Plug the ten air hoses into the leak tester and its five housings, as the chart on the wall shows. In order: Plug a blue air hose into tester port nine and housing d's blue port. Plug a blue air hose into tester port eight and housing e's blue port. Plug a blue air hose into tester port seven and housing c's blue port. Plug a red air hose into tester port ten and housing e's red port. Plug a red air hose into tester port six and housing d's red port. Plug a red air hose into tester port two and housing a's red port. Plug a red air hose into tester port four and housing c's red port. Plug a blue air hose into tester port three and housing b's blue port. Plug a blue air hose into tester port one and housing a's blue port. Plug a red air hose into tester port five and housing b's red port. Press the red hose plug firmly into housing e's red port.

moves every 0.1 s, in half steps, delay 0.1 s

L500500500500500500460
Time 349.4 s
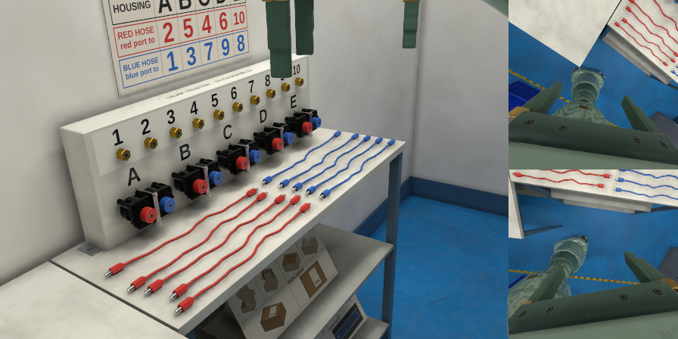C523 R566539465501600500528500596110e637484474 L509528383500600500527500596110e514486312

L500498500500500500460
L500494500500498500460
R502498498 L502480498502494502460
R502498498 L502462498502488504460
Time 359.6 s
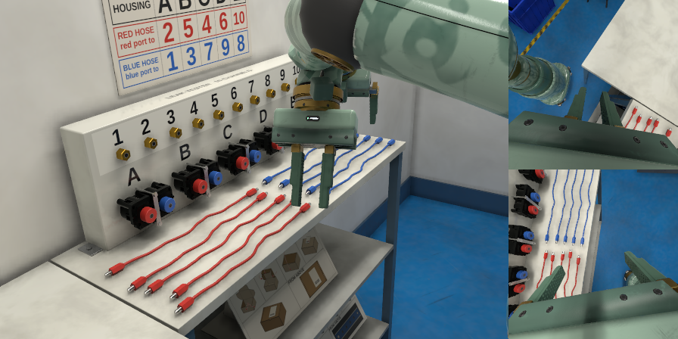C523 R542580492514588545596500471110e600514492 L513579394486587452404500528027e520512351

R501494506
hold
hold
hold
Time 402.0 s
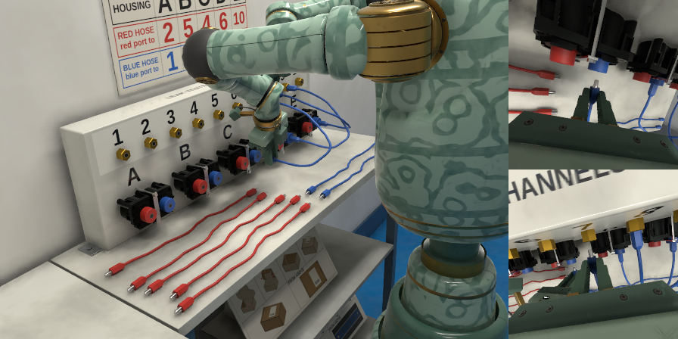C523 R504590565481597514559500580013e579528588 L502622541503592540556466575015e477538460

R499500508 L494500499498502498500
R497500508 L494498501498502498500
R497500506 L492498503
R495500506 L491498505498500498500
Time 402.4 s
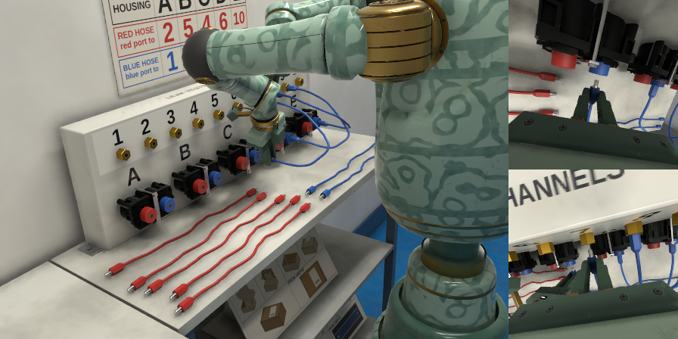C523 R503590567481597514560500580013e579528588 L501622541505592539556466575015e477538460

R493500507 L491498505
R489498507 L489500507
R487498509 L487500511
R485498510 L487498511
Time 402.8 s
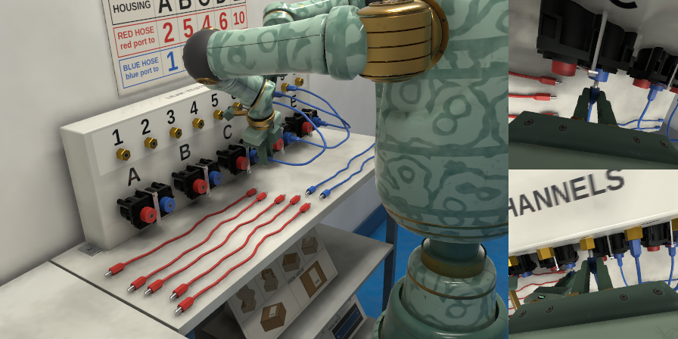C523 R501590568481597514560500580013e578528587 L499622542506592538556466575015e478538460

L487500511
R491498509
hold
hold
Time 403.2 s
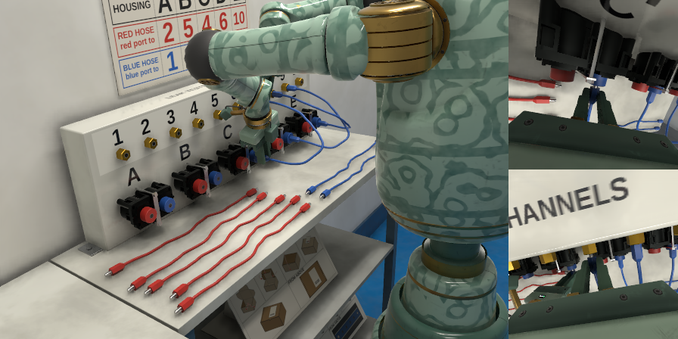C523 R500590569482597513559500580013e577528586 L498622543506593538556466575015e478538461

R491498509 L489500509
R484498514 L483500512
R480498518 L478500516
R478498520 L476500517
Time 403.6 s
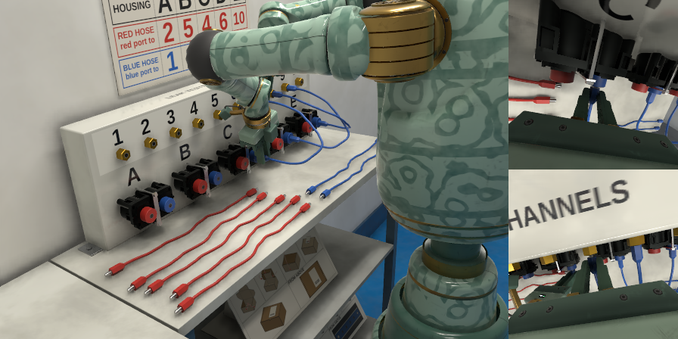C523 R500590569483598513559500580013e576528586 L497622544507593537556466576015e478539461

R478498520 L476500517
R484498514 L483500512
R491498511 L489500509
R495498506 L496500504
